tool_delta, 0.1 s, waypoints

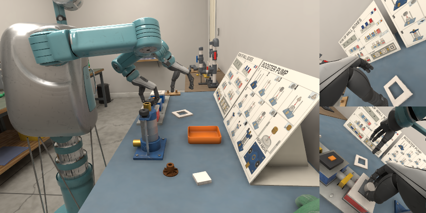R -68 291 935, 0 100 4, 99 1 -12, 21, tips 15 27 124, 23 64 125, 4 62 124. L 93 246 1005, -2 100 5, -93 0 -38, 89, tips 15 5 124, 21 -99 125, 4 -99 125. Base. Camera 382, -2 31 95, 100 7 0

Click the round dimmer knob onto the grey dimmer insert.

R499499503501499501504t500497500i500503500m500502500 L499500500500500502501i500500500m500500500 B500500500
